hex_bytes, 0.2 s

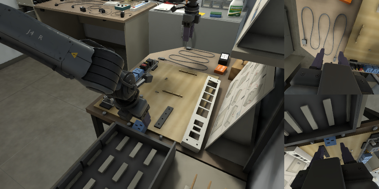R -23 463 446, 20 93 32, -84 0 54, 56. L 228 388 954, 0 100 0, -51 0 -86, 47. Base. Camera 531, -2 63 78, 100 3 0

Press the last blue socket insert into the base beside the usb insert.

81580081380080080067A8008008008008008007F3800800800
